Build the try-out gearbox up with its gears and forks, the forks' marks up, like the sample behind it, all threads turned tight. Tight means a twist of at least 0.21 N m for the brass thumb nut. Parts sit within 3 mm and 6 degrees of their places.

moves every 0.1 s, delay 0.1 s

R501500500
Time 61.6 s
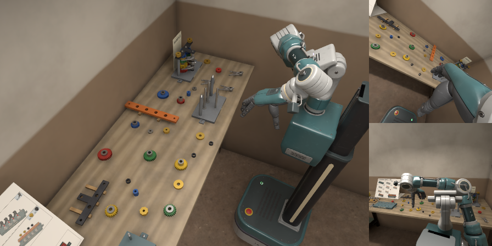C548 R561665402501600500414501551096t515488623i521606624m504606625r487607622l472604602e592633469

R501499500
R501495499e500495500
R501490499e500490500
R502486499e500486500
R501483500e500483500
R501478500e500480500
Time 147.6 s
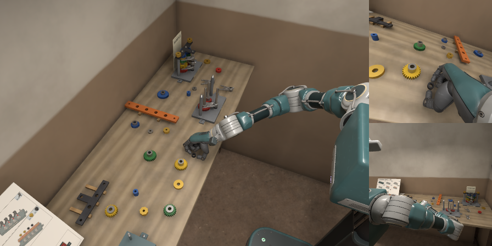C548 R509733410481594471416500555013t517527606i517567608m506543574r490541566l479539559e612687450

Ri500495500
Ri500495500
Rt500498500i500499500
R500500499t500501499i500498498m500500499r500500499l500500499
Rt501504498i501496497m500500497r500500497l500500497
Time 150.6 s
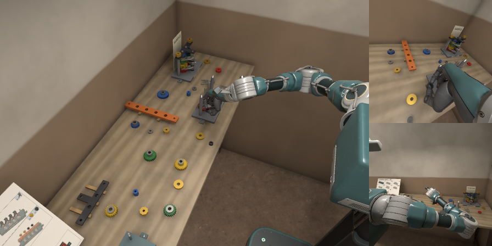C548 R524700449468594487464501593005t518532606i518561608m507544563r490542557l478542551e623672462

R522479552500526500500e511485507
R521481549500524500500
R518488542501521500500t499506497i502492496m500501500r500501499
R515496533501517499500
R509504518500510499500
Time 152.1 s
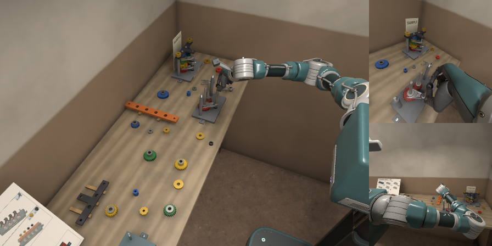C548 R536696479466594504512500599006t517532606i519561608m507545563r490543556l478542551e630665465

hold
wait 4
R500498498
hold
hold
hold
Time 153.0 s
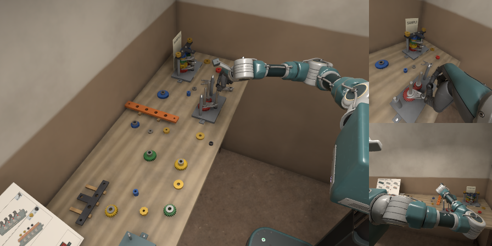C548 R536696479466594504512501599006t517532606i519561608m507545563r490543556l478542551e630665465

R501500499
R502502499
R502504500
R501504499
R500504499
R500503499
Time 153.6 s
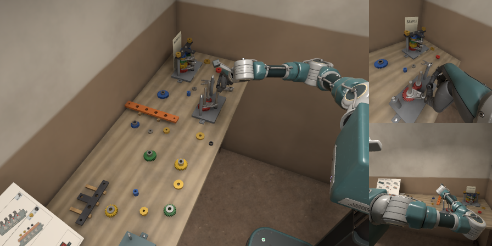C548 R536698479466594504512501599006t517532606i519561608m507545563r490543556l478542551e631665464

R501502499
R501501498
R501502498t501505498
R500503499
R500503499
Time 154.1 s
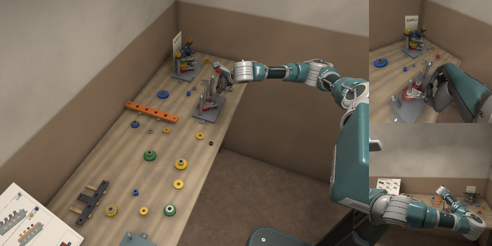C548 R536700479466594504512500599006t518532606i519560608m507545563r490543556l478542551e631666464

hold
hold
hold
R500507498
R500516498
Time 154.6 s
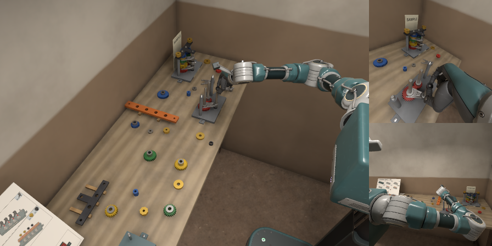C548 R536701479466594504512500599006t518532607i519560608m507545563r490543556l478542551e631666464

R500526499
R500530499e503506497
R500531498
R500527498
R500521498
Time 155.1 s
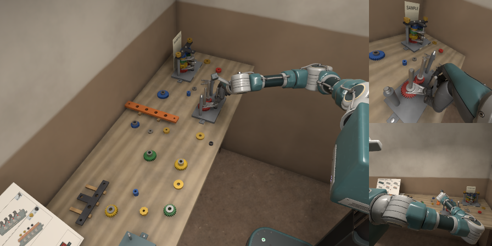C548 R536715479466594504512501599006t518532607i519560608m507545563r490543556l478542551e632670463

R500515498
R500510498
R500508498t500504498i500494497
Rt500501499i500498499
R500501499t500499500i500501500
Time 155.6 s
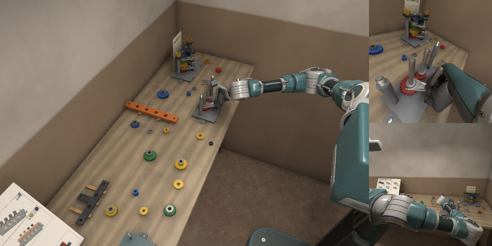C548 R536722479466594504512500599006t518532607i518560608m507545563r490543556l478542551e632673461

Rt500498500
Rt500497500i500502500
Rt500497500i500502500
Rt500496500i500506500m500499502r500499501l500499501
Rt499498500i499504500m500499505r500497503
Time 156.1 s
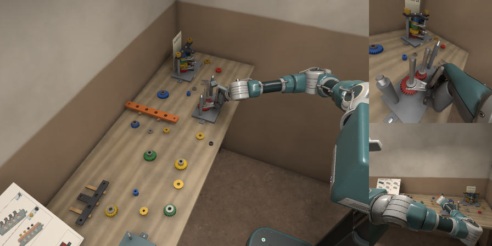C548 R536722479466594504512501599011t518529606i518563608m507545563r490543556l478542551e632673461

Rt499499500m500500506r500498506l501498505
Rm500500506r500499504l501499504
Rm500500505r500500503
Rm500499504r500500502l500500503
Rm500499503r500500502
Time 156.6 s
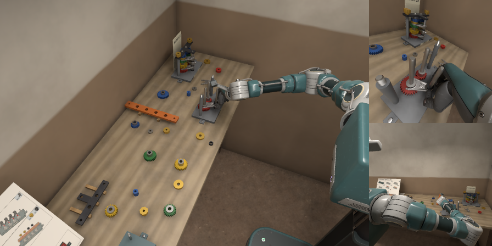C548 R536722479466594504512501599014t517527606i517567608m507544572r490540562l479540556e632673461

Rr500500502l500500503
Rr500500502
R500497498t500498500i500502499r500500502
R500487498t499492501i499508500r500500502
R501474499t499491501
R501460499t499494500i499506500
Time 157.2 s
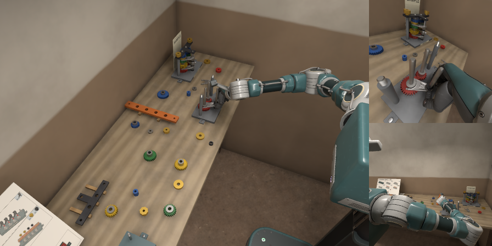C548 R536720479466594504512501599017t517524607i517570608m507543574r490540565l478540559e632672461

R501452498e498482509
R500447498
R499450494500497500500
R492464477500490499500
R485481460501481498500
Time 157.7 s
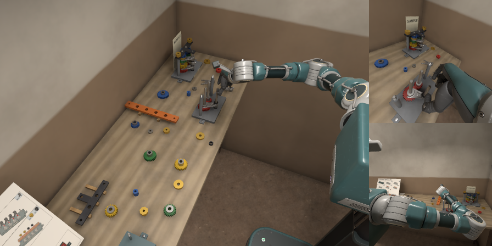C548 R535696478466594503511500599026t516518607i516576608m507543574r490540566l478540559e630665465

R480498447501475497500
R478509442500473498500e486509495
R477515441500473498500e487511495
R478515441501472498500e483512493
R478515441501472498500e480514491
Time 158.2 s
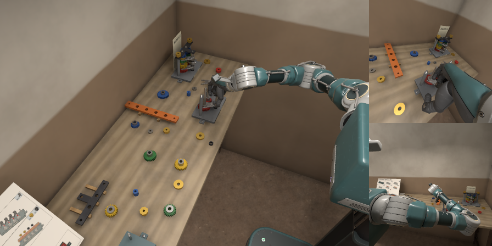C548 R526695452471595490469500595026t516518607i516576608m507543574r490540566l478540559e623668463

R477515441501472498500e478514490
R477515441502472498500e476513489
R477515441502472499500e474512487
R477515441502472499500e473512486
R478515441502473499500e471511484
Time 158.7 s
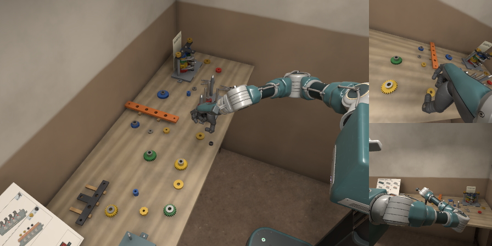C548 R514704422482597481427500568026t516518607i516576608m507543574r490540566l478540559e610675457

R477515441502473499500e469509483
R477515441502473499500
R478517444502474500500
R481519449502476500500
R486523462501482500500
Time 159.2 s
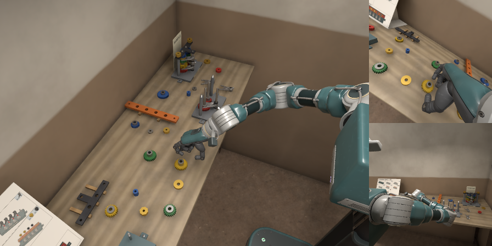C548 R502712391495598479403500525026t516518607i516576608m507543574r490540566l478540559e593680447

R491525476500489500500
R497522489500495500500
R500515496
R501508499500500501500
R500504499
